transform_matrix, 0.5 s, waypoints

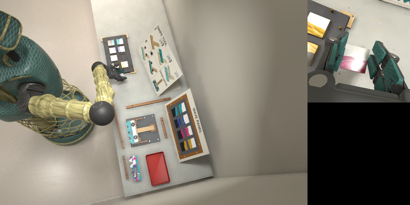R 606 -52 81, 61 5 -79, 8 -100 -1, 49. Base. Camera 551 -790 1601, 14 30 -94, 97 -24 7
matrix: 0.792 0.080 0.606 0.606 0.058 -0.997 0.054 -0.052 0.608 -0.008 -0.794 0.081; gripper: 0.049
base: 0.000 0.000 0.000

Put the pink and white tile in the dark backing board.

matrix: 0.792 0.004 0.610 0.645 0.002 -1.000 0.003 0.092 0.610 -0.001 -0.792 0.088; gripper: 0.040
base: 0.000 0.000 -0.001
